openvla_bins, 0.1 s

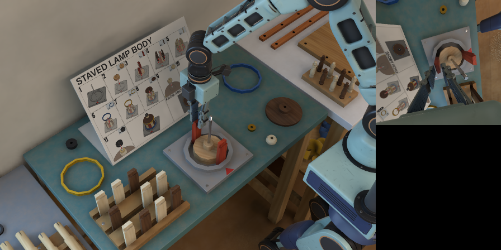R 30 -19 1405, -1 61 79, 67 59 -45, 22. Base. Camera 2028, 1 -62 -78

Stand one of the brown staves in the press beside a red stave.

128 128 128 128 128 128 47 128 128 128
